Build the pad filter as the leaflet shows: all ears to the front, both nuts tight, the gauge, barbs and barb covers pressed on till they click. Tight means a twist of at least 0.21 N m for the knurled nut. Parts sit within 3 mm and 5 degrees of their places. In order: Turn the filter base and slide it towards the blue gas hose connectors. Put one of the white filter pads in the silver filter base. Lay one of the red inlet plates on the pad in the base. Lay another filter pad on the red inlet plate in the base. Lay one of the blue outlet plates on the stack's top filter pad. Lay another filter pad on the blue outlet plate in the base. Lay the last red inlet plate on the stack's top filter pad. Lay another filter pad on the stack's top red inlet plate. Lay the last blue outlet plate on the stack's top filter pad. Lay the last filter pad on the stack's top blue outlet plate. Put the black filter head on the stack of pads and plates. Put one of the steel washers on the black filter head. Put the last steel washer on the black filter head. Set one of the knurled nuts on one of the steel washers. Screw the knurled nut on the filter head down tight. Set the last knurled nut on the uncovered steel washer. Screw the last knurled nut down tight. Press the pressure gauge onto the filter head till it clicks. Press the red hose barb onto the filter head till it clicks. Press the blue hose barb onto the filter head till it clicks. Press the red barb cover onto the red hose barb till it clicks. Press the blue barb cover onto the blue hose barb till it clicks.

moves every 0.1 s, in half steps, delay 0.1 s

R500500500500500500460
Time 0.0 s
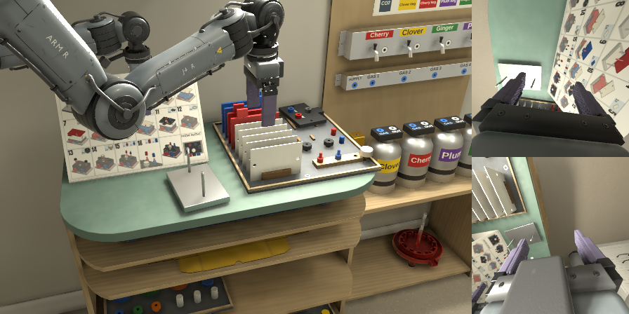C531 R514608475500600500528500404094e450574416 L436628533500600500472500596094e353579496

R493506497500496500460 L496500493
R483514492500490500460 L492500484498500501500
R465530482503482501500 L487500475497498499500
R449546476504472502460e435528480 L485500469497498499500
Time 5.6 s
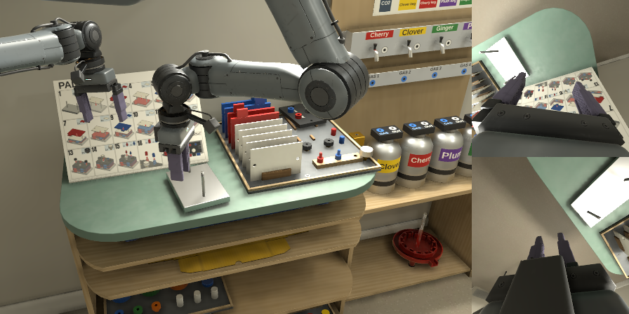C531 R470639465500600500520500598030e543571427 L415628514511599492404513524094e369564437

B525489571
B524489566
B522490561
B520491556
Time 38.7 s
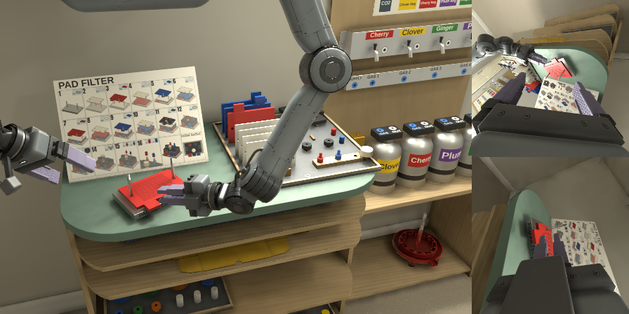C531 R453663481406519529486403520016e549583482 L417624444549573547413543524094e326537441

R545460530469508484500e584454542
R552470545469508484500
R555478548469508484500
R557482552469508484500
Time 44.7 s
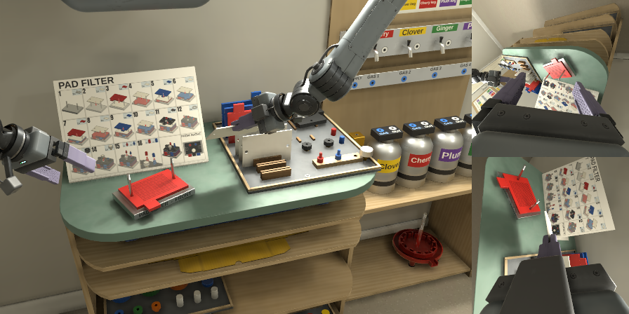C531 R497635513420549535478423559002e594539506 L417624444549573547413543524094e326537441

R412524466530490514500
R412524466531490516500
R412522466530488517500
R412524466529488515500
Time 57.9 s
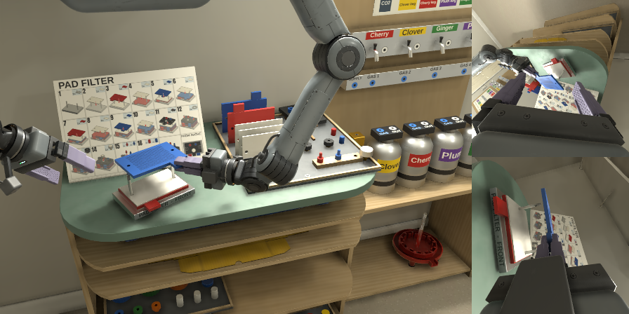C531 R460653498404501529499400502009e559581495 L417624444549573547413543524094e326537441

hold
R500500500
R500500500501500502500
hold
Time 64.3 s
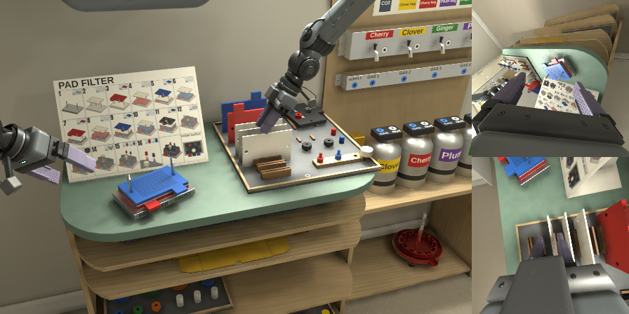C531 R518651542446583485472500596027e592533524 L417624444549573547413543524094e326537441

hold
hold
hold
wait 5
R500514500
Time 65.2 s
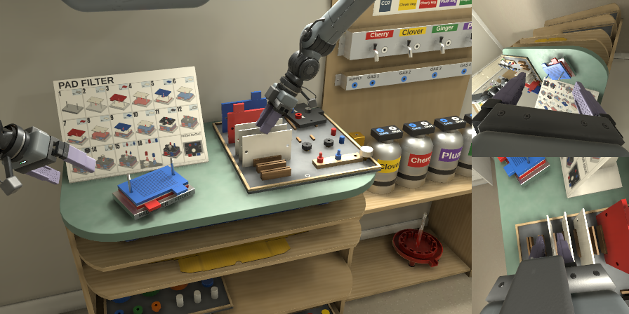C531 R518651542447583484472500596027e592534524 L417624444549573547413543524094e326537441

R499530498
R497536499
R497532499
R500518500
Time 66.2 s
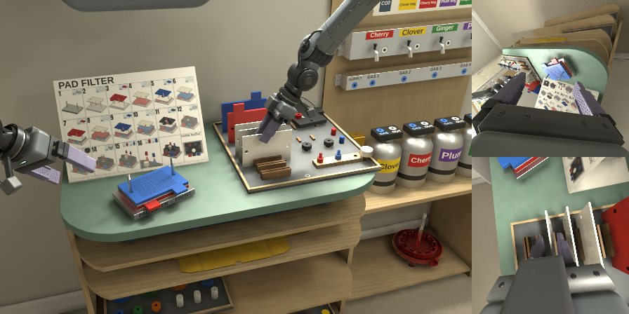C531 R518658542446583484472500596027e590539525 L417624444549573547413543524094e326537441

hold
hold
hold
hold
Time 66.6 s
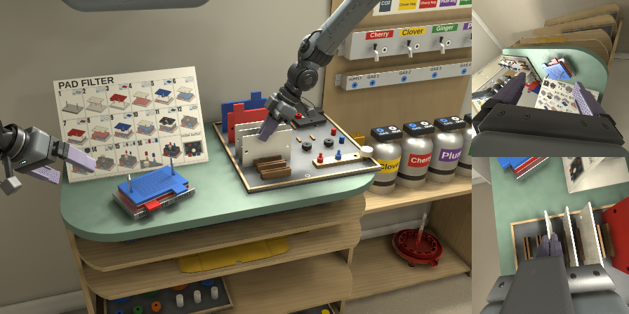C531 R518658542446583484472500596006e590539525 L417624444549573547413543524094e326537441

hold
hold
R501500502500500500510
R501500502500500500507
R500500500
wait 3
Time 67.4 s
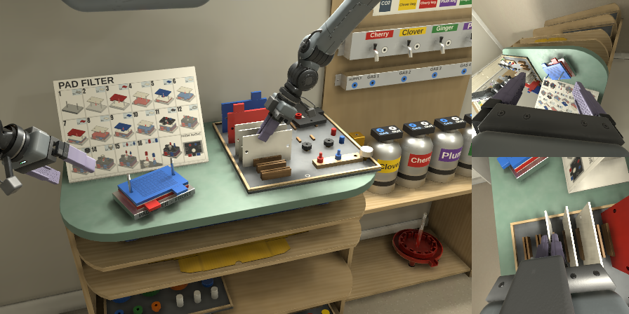C531 R518658542446583484472500596013e590539525 L417624444549573547413543524094e326537441

R500498500
R500496500
R501496502500500500487
hold
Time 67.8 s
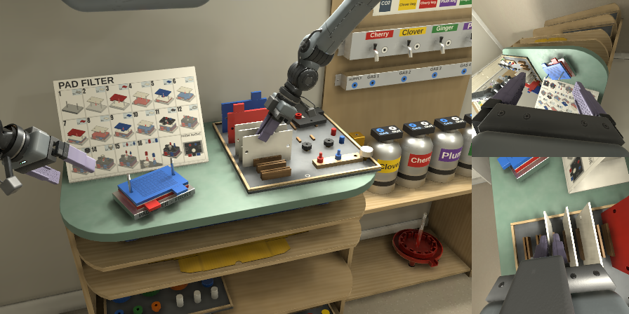C531 R518658542446583484472500596013e590539525 L417624444549573547413543524094e326537441

R500498500
hold
hold
hold
R500484500
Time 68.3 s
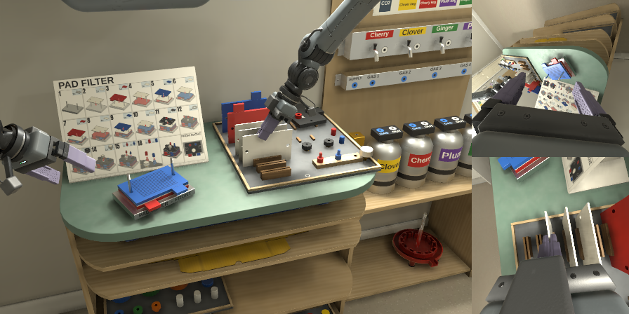C531 R518658542446583484472500596003e590539525 L417624444549573547413543524094e326537441

R499466498503500501500
R503446493511500502500
R505434485519500507500
R507436477527500509500
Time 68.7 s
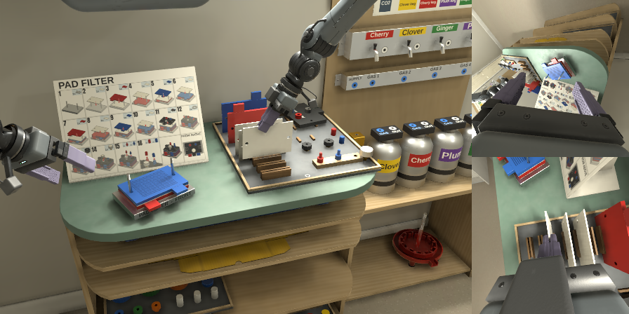C531 R518649541445583489472494596003e593533522 L417624444549573547413543524094e326537441

R508446471533500510500
R508454471535500513500
R507462474536500512500
R504470473535500511500
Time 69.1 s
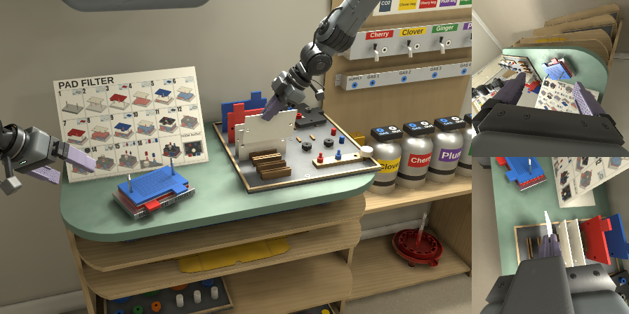C531 R520637535439579509473469591003e598518514 L417624444549573547413543524094e326537441

R496478472534500512500
R477488467535498513500
R456500464533494515500
R433510462531492516500
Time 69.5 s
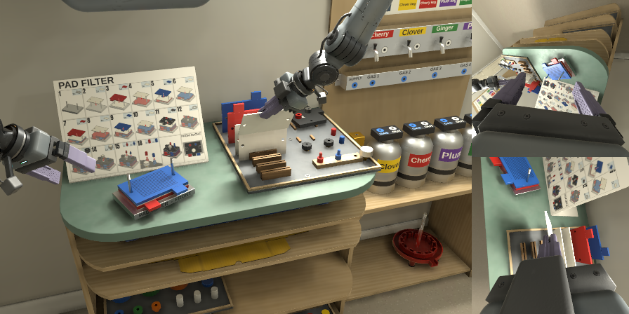C531 R517633529432568527475444579003e599516511 L417624444549573547413543524094e326537441

R418514460532490517500e479596501
R411516457531488516500
R410516460531488516500
R413518456530488517500
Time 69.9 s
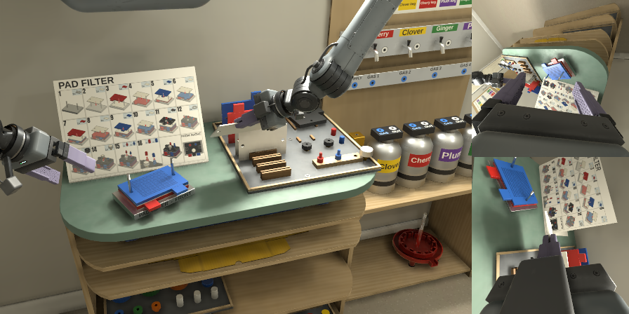C531 R499636520422552535477424561003e594535511 L417624444549573547413543524094e326537441

R412518454530488517500
R410518456529488515500
R411518457529488515500
R413518456530488517500
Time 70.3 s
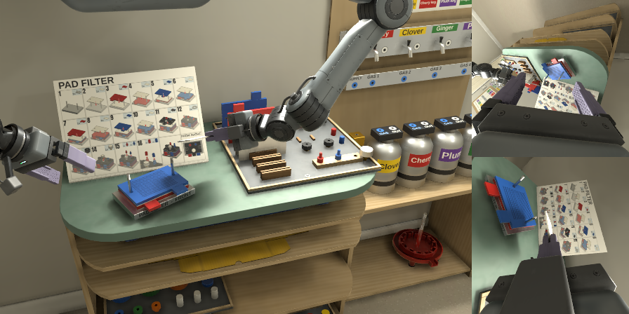C531 R479640510413533538483410540003e584556507 L417624444549573547413543524094e326537441

R413518453531488516500
R413524453530488514500
R414532455529488515500e409572477
R418542457526488514500e402566473
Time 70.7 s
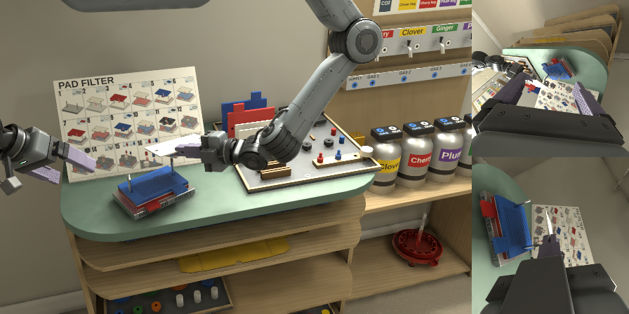C531 R460645500407514535492402517003e569574501 L417624444549573547413543524094e326537441

R426546462522490512500
R448540471516492506500
R469528482509496504500
R488514493506498501500
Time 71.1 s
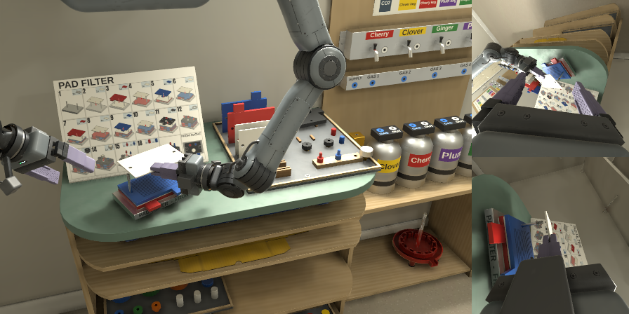C531 R446654493404501529499400501003e549586494 L417624444549573547413543524094e326537441

hold
hold
hold
hold
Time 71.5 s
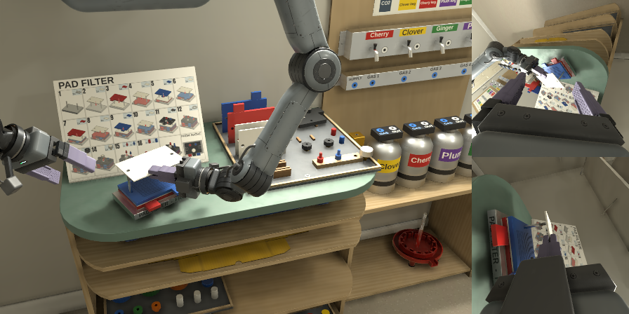C531 R445655492404500529500400500003e545587492 L417624444549573547413543524094e326537441

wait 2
R498504501
R496508500
R497512499
R500514500
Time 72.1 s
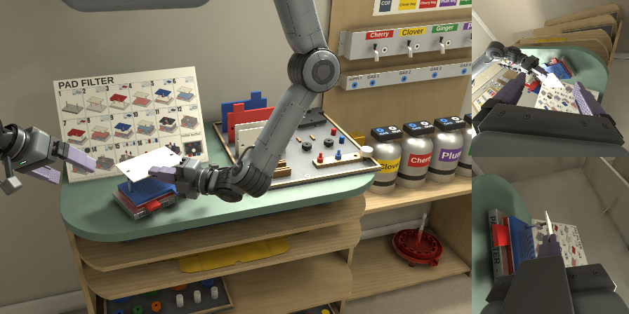C531 R444656492404500529500400500003e544587492 L417624444549573547413543524094e326537441

R501520502
R498524501
R497524499496500498500
R500522500493500493500
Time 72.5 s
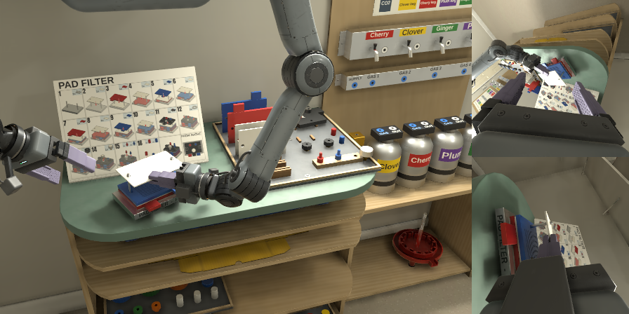C531 R444660493404500529500400500003e540588489 L417624444549573547413543524094e326537441

R501524502488500489500
R501534502482500483500
R501536502480500480500
R498516501485500488500
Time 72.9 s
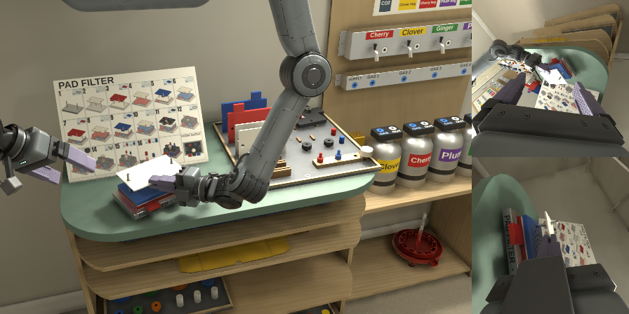C531 R444665492405507529494400506003e540588490 L417625444549573547413543524094e326537441

R501506502
hold
R500498500500500500500
hold
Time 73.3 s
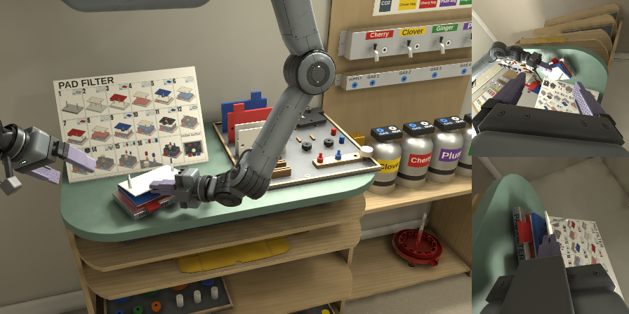C531 R444667493405514528489401513003e542588492 L417624444549573547413543524094e326537441

R500500500
R499500498500500500510
R499500498500500500508
R500500500
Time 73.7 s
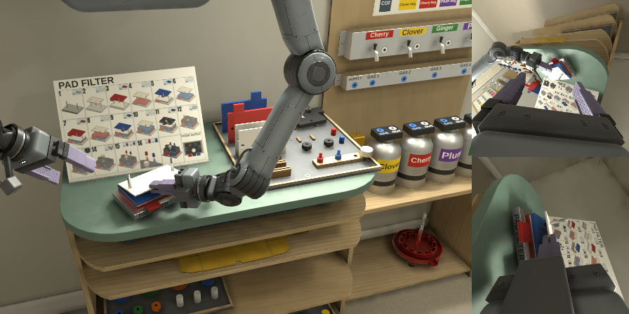C531 R444667492405515528489402513003e543588492 L417624444549573547413543524094e326537441

hold
hold
hold
R502500499
R514498496
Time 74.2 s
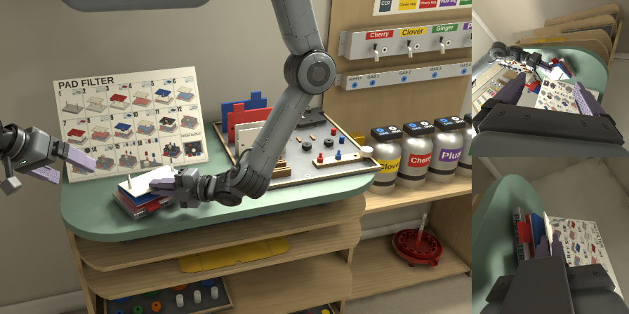C531 R444667493405515528489402513011e543588492 L417624444549573547413543524094e326537441

R526494493
R536484489496502498500
R537472488492502495500
R532452491483504492500
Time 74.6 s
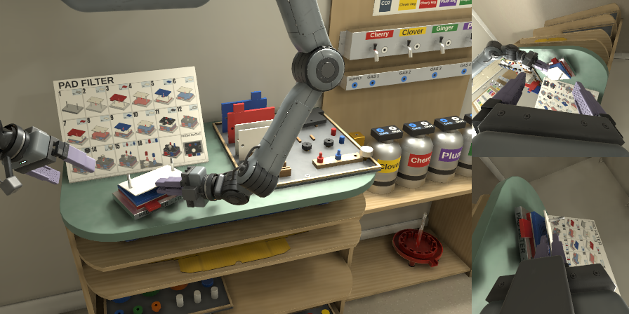C531 R450664490406516529488402515011e547586492 L417624444549573547413543524094e326537441

R525438503475508487519
R527444523471508485500
R530460547469508484500
R533470567469508484500e559452555
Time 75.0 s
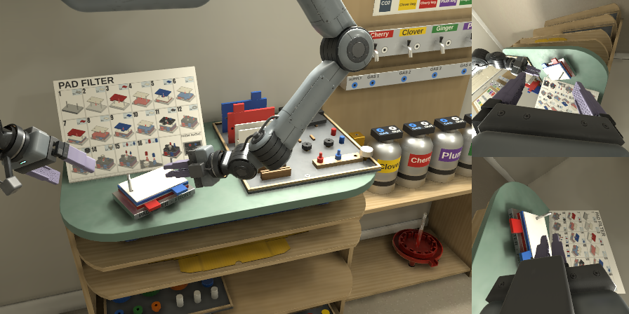C531 R457653493410531529479408535011e564577498 L417624444549573547413543524094e326537441

R536478574470508486500
R537482576470508486500
R537482576469508484500
R537482576470508483500
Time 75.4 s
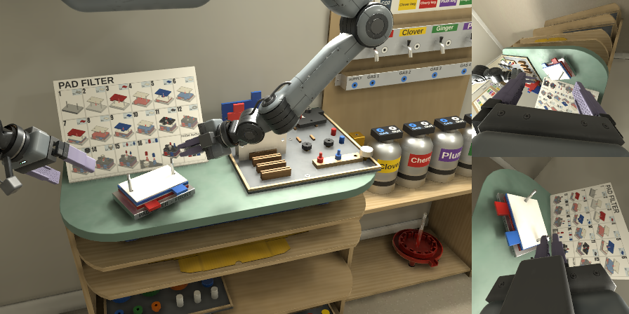C531 R465648509416548525472422557016e576566509 L417624444549573547413543524094e326537441

R538482578470508483500
R537482576469508484500
R537480576469506484500
R537480576470506483500
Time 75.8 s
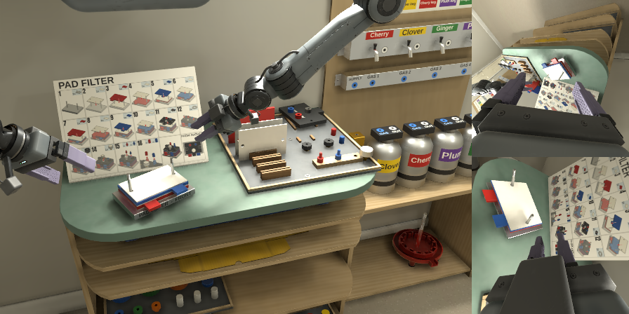C531 R473644526424563517468442575030e584554518 L417624444549573547413543524094e326537441

R537480576470508483500
R538482578469508484500
R542486580469508484500
R545492585470508483500e495472544
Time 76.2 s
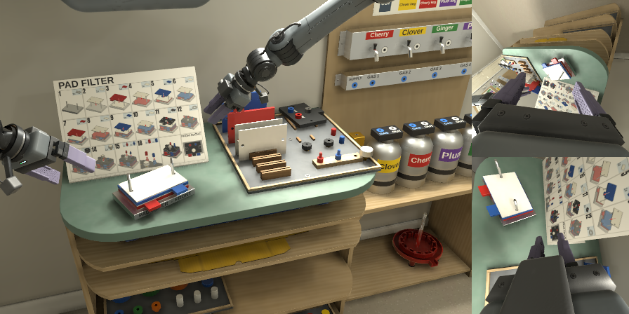C531 R482639543433574505467464588030e588543526 L417624444549573547413543524094e326537441

R544498588471506485500e488482548
R544506588474506488500
R546512587476506489500
R545518585481504489500
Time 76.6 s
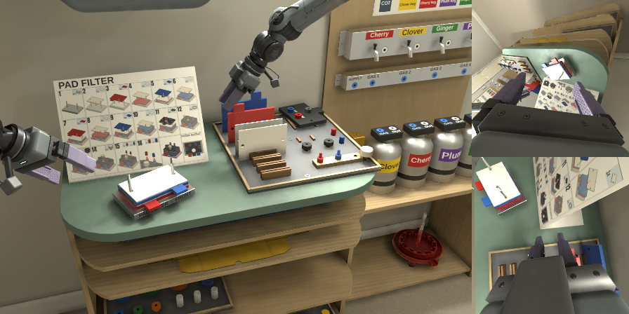C531 R492640562441581493470487594030e586539535 L417624444549573547413543524094e326537441

R539520580485504491500
R529514560488502493500
R519510538492502495500
R509506518
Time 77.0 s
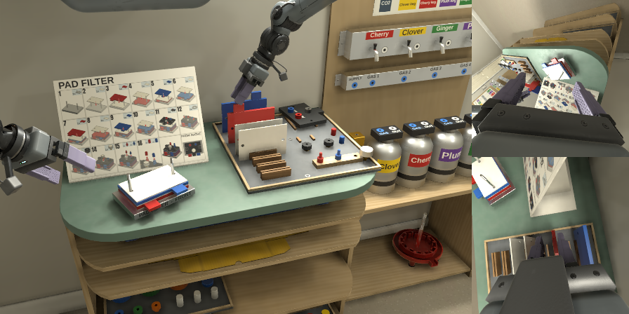C531 R500643578446583485472499596030e580541544 L417624444549573547413543524094e326537441

hold
hold
hold
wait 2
R502514499
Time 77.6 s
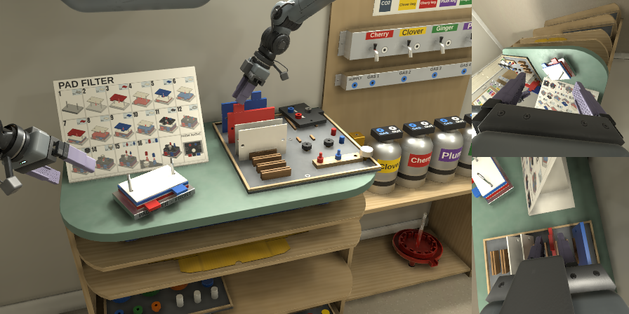C531 R501643579446583485472500596030e579541545 L417624444549573547413543524094e326537441

R500530500
R499536498
R497532499
R500520500
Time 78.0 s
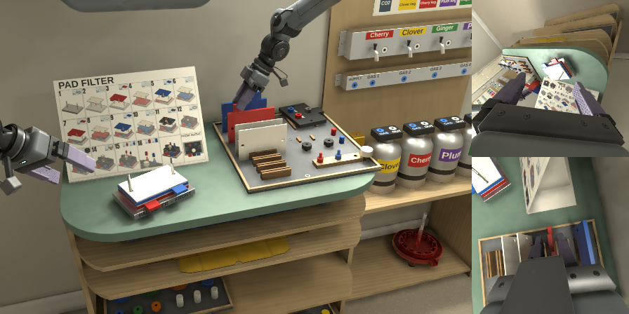C531 R501649579446583485472500596030e577544545 L417624444549573547413543524094e326537441

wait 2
R502500499500500500470
hold
R500500500
hold
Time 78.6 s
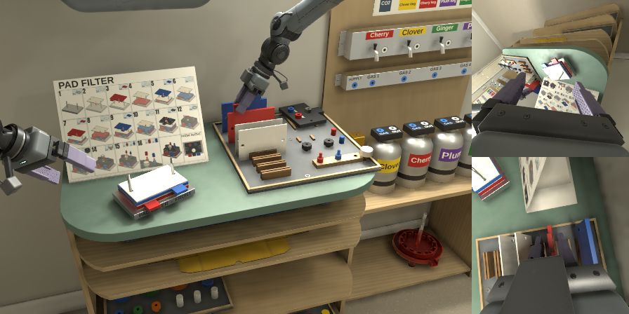C531 R501651579446583485472500596030e576545546 L417624444549573547413543524094e326537441

hold
hold
hold
hold
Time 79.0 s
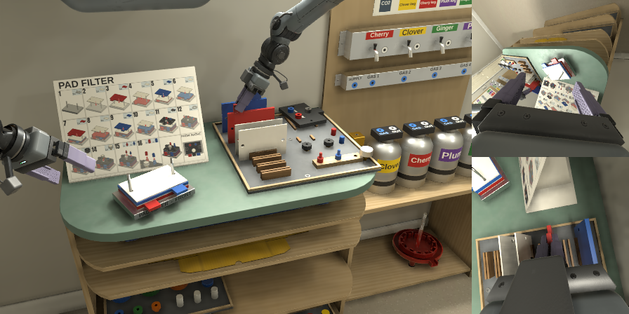C531 R501651579446583485472500596009e576545546 L417624444549573547413543524094e326537441

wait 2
R500484500
R500466500503500501500
R505446492508500502500
R507434481518500505500
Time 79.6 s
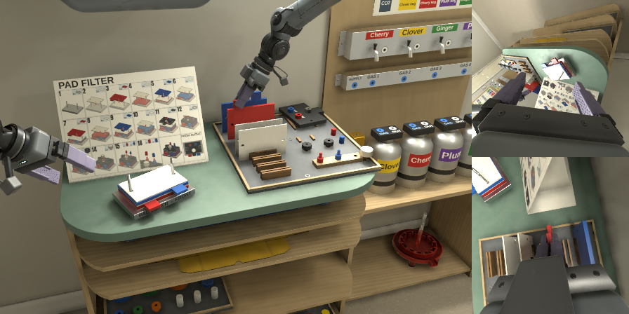C531 R501646578446583486472498596009e578544545 L417624444549573547413543524094e326537441

R509436473527500509500
R509448466533500510500
R508456464534500512500
R509464466534500512500
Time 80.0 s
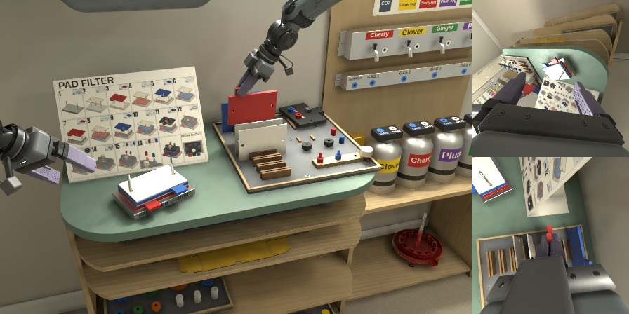C531 R502633572441581504473476593009e589533533 L417624444549573547413543524094e326537441

R511470465534500512500
R511476462534500512500
R514480451534498512500
R515482438532494513500
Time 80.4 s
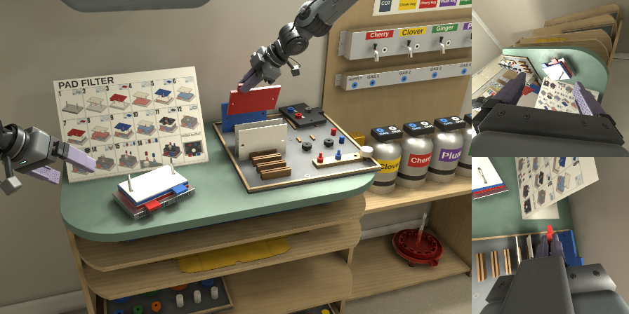C531 R505627564434572523475451584009e596524521 L417624444549573547413543524094e326537441

R510488423531492516500
R496496415530490517500
R470506412529490515500
R447516420527490513500
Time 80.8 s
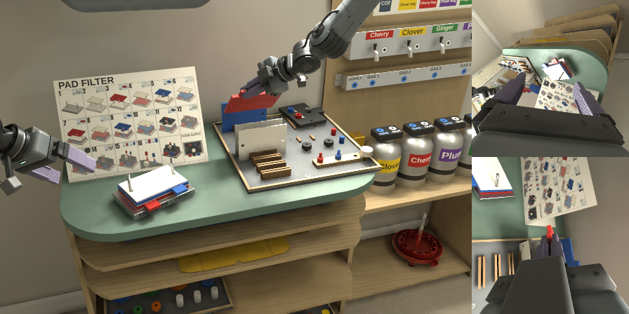C531 R505625546425558533477430568009e598520514 L417624444549573547413543524094e326537441

R433522424525490513500e478582507
R427526430522490512500
R425526434522490512500
R425526431522492512500
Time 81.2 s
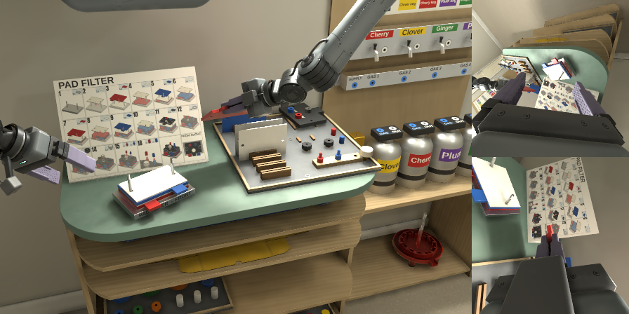C531 R490630530418543537480417552009e593537515 L417624444549573547413543524094e326537441

R427526430521492510500
R427526430521490510500
R426526433522490512500
R426526433522492512500
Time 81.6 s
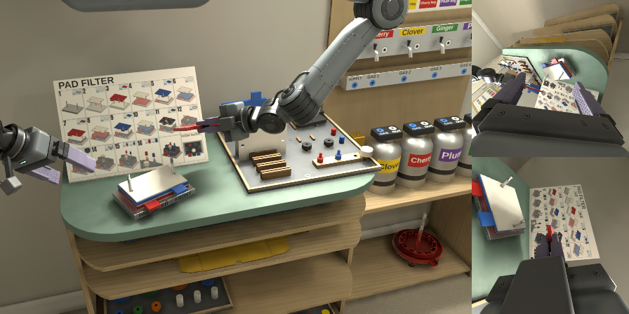C531 R474636515412530537484408536009e583557511 L417624444549573547413543524094e326537441

R427526430521492510500e431576470
R427528430521490510500
R430532431522490512500
R434538430522492512500
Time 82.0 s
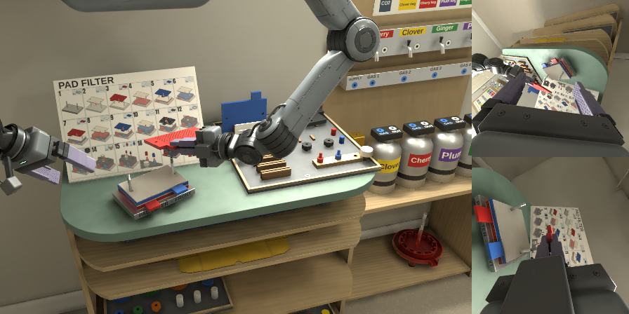C531 R457642500407515535491402519009e568574504 L417625444549573547413543524094e326537441

R443544432521492510500
R451546439520492509500
R465538456516494506500
R479526471510496505500
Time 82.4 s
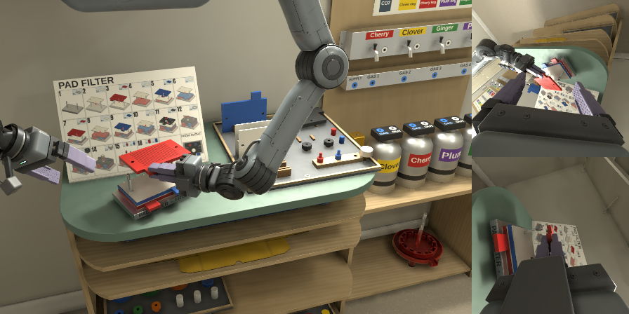C531 R445652486405502530499400503009e549585492 L417624444549573547413543524094e326537441

R492514488
R498504497502498499500
hold
hold
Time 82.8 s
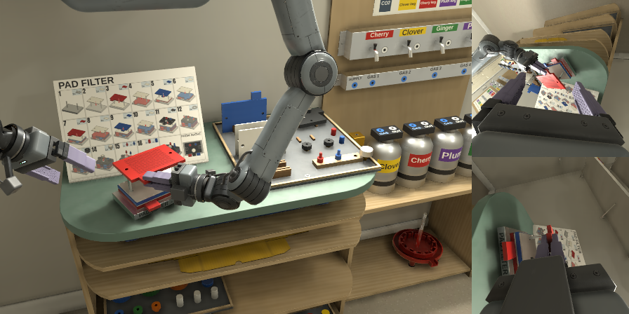C531 R443654484404501529499400500009e543587488 L417624444549573547413543524094e326537441

R500500500501500502500
hold
hold
hold
